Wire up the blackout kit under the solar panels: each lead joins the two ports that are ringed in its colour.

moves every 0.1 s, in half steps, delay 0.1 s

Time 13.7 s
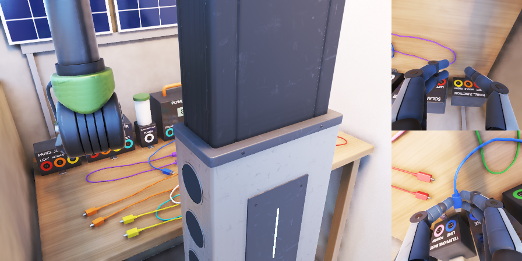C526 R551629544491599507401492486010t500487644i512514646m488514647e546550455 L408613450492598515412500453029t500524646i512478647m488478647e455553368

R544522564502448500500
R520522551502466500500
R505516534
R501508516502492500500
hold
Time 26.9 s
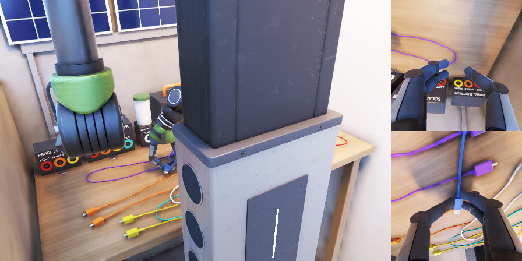C526 R470638466501600493599500515008t500489642i512513646m488514647e554553427 L408613450492598515412500453029t500524646i512478647m488478647e455553368

R500470498
hold
hold
hold
hold
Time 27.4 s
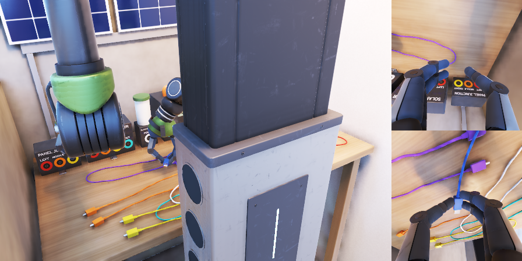C526 R470632466501600493599500515008t500489642i512513646m488514647e556553426 L408613450492598515412500453029t500524646i512478647m488478647e455553368

R502524498500498500500
R500546498
R500556500
R500548500t500525486m500476488
R500530500t500517492i500485493m500483492
R502516498t500502499i500498498m500496497
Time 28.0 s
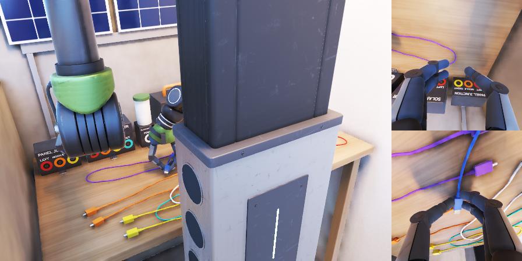C526 R470639466502600493599500516008t500489642i512513646m488514647e553553428 L408613450492598515412500453029t500524646i512478647m488478647e455553368

Rt500490503i500507501m500506500
Rt500488503i500509501m500507500
Rt500489502i500509501m500508500
Rt500495501m500504500
Rt500499500m500501500
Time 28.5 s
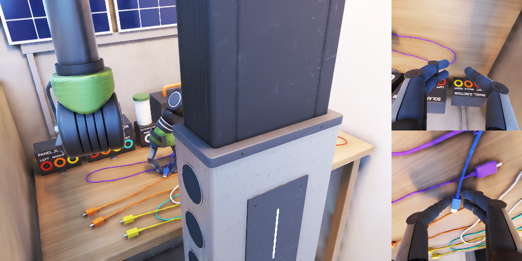C526 R470641466501600493599500516025t500478645i512520646m488521646e553553428 L408613450492598515412500453029t500524646i512478647m488478647e455553368

Rt500501500i500503501
R501500494t500504499i500498500m500497500
R502502490t500512496i500491498m500491498
Rt500526489i500479493m500480493
Rt500536478i500469486m500470486
Rt500533477i500470484m500471484
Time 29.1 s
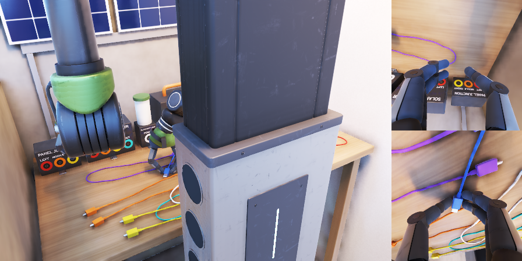C526 R470642466502600493599500516011t500487642i512515645m488515645e553553428 L408613450492598515412500453029t500524646i512478647m488478647e455553368

R502498498t500530481i500472486m500472486
R502490498t500523487i500477489m500475488
R502482498t500519491i500481492m500478491
R500468498m500478490
R500458498t500520490i500480491
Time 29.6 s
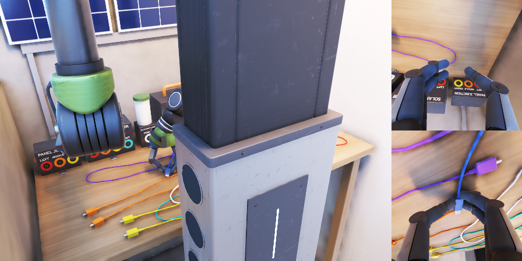C526 R470641465501600493599500516007t500490640i512513645m488516646e554553427 L408613450492598515412500453029t500524646i512478647m488478647e455553368

R500452498
R502456498
R502470498
hold
hold
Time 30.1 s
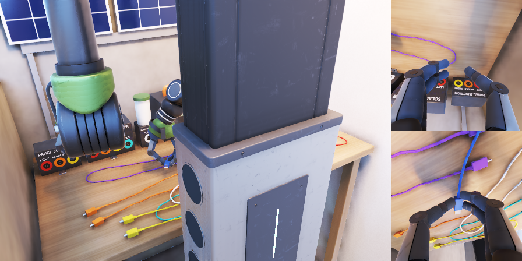C526 R470633465501600493599500516008t500490641i512513645m488516646e556553426 L408613450492598515412500453029t500524646i512478647m488478647e455553368

hold
hold
R486500497500510502500
R473504494500520502500
R463516492500536502500
R463530492500546500500
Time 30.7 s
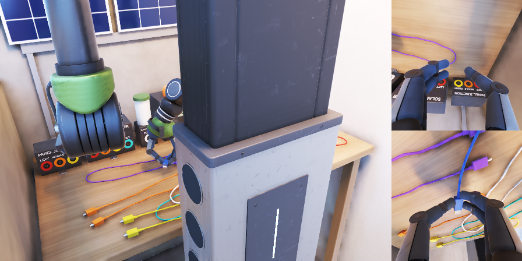C526 R469632465501600493599500512008t500490641i512513645m488516646e556553426 L408613450492598515412500453029t500524646i512478647m488478647e455553368

R471540494500540500500
R482542496500526500500
R495534497t500513494i500487494m500484493
R500522498t500498501i500499499m500497498
R500510498502502502500t500487505i500508502m500506501
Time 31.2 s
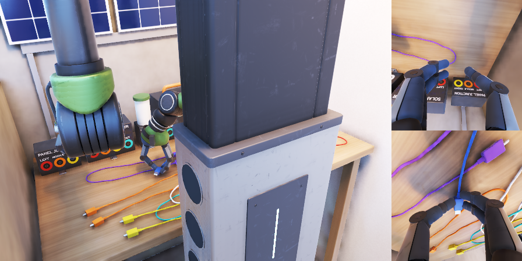C526 R463640464500600492599500489008t500490641i512513645m488516646e553553429 L408613450492598515412500453029t500524646i512478647m488478647e455553368

Rt500486505i500510502m500507501
Rt500487504i500511502m500508501
Rt500495501i500505501m500504501
R502496498i500501500m500501500
R502492498t500501499
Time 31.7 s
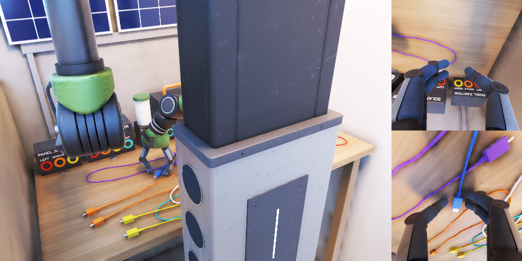C526 R463641464499600493599501488032t500475646i512524647m488523647e553553429 L408613450492598515412500453029t500524646i512478647m488478647e455553368

R502478498
R502464498
R502448498
R502440498
R500452498
